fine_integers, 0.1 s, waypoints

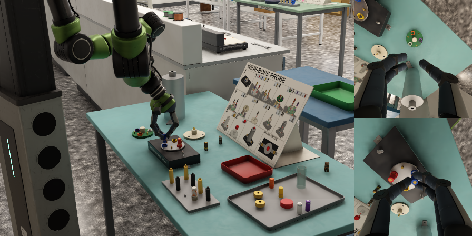R 398 84 851, 0 0 -100, -69 72 0, 2, tips 0 -10 145, 12 9 146, -12 9 146. L 477 327 988, 0 0 -100, -26 97 0, 25, tips 0 22 146, 12 -20 147, -12 -20 147. Base. Camera -549 -1254 1511, 56 75 -34, 79 -61 -5
39754,8416,85122,11771,-29126,-2,242,0,-1033,14452,1151,900,14621,-1152,938,14647,47704,32713,98796,4117,-31138,16,2474,0,2153,14571,1151,-2031,14661,-1151,-2031,14662,0,0,0

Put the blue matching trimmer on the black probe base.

39754,8416,84322,11741,-29052,-279,0,0,-391,14159,1151,174,14343,-1152,297,14345,47703,32651,98822,4117,-31140,-4,2475,0,2180,14578,1151,-2065,14671,-1151,-2065,14671,-27,31,1
